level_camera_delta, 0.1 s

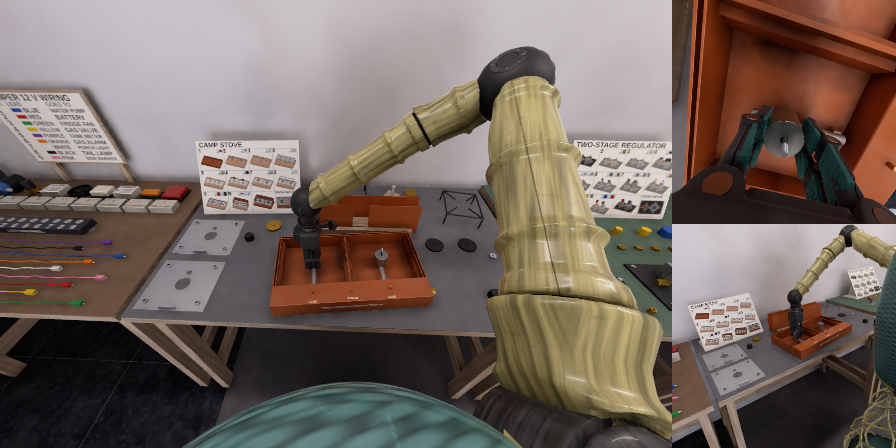R -76 632 521, 1 100 1, 6 1 -100, 40. Base. Head -18 43. Camera 694, 0 68 74, 100 0 0

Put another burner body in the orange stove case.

R500508499500500500490
